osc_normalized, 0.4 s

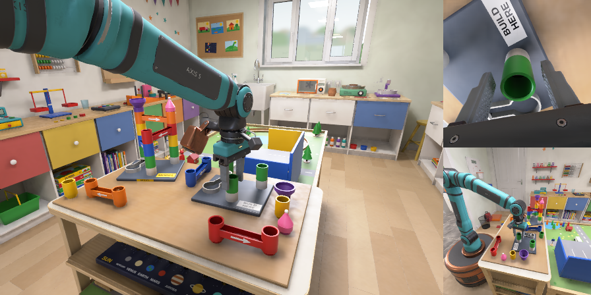R 641 140 841, 0 0 -100, -99 -16 0, 56. Camera 221 -291 1151, 63 71 -33, 75 -67 -2

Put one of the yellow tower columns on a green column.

[0.140, -0.416, 0.103, 0.002, 0.000, -0.367, -0.02]
